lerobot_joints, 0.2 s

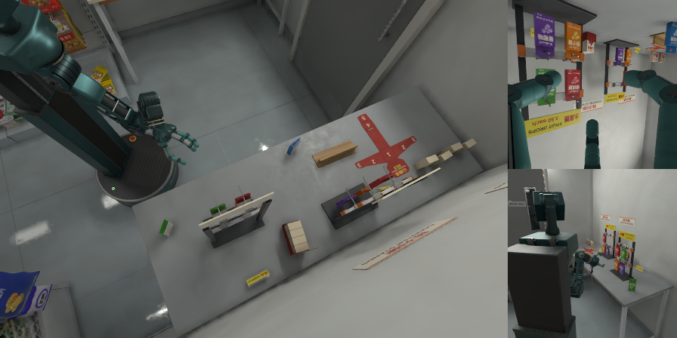R joints 3 26 132 -50 -111 -62, 565 -142 236, 89 -30 -35, 44 78 44, 85, tips 0 -51 152, 44 26 153, -44 25 152. Torso joints 594. Base. Camera 828 -536 1226, 0 35 -94, 98 18 7
{"j1.pos": 3.1, "j2.pos": 26.4, "j3.pos": 131.9, "j4.pos": -49.6, "j5.pos": -110.7, "j6.pos": -62.4, "grip.pos": 58, "thumb_x.pos": 0.0, "thumb_y.pos": -50.9, "thumb_z.pos": 152.3, "index_x.pos": 44.3, "index_y.pos": 25.6, "index_z.pos": 152.7, "middle_x.pos": -43.9, "middle_y.pos": 25.4, "middle_z.pos": 152.4, "t1.pos": 593.7, "forward.pos": 0.0, "left.pos": 0.0, "turn_left.pos": 0.0}

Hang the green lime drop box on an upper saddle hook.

{"j1.pos": 8.3, "j2.pos": 26.4, "j3.pos": 130.4, "j4.pos": -42.2, "j5.pos": -111.2, "j6.pos": -53.0, "grip.pos": 58, "thumb_x.pos": 0.0, "thumb_y.pos": -51.2, "thumb_z.pos": 152.3, "index_x.pos": 44.7, "index_y.pos": 25.5, "index_z.pos": 152.7, "middle_x.pos": -44.1, "middle_y.pos": 25.7, "middle_z.pos": 152.4, "t1.pos": 593.7, "forward.pos": 0.0, "left.pos": 0.0, "turn_left.pos": 0.0}
